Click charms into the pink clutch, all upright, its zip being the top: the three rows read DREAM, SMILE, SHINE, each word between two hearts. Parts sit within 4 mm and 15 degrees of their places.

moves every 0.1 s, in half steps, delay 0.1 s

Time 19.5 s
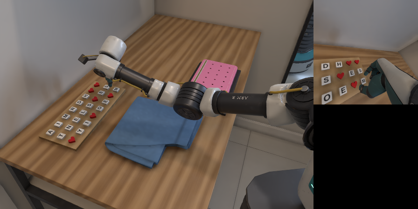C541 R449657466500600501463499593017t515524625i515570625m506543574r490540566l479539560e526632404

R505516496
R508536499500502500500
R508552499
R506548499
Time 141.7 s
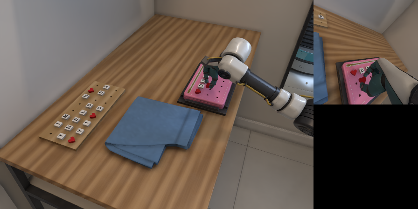C541 R550655459499600501466499594009t515530624i515564625m507545563r490542556l478542551e619638391

hold
hold
hold
R502500497
R501520496
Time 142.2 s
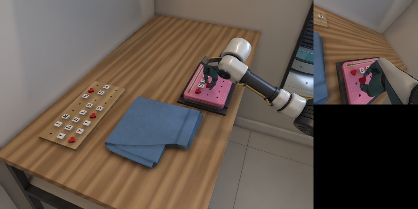C541 R550655460499600501466499594009t515530624i515564625m507545563r490542556l478542551e619638391

R499538494501498498500
R499538494
R502522497
R502506497
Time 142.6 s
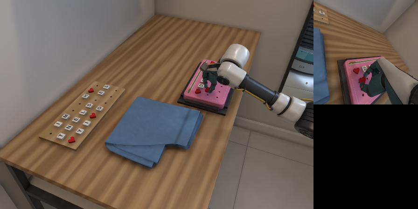C541 R550662459500600502466499594009t515530624i515564625m507545563r490542556l478542551e620641390

R502500497
hold
hold
hold
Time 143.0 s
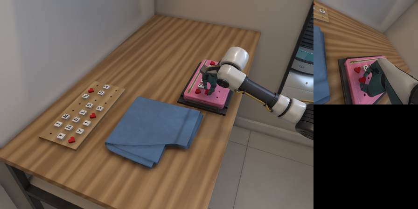C541 R550663459500600502466499594009t515530624i515564625m507545563r490542556l478542551e621641390

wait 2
R502498497
R504500498500498500500
R504504498
R504504498
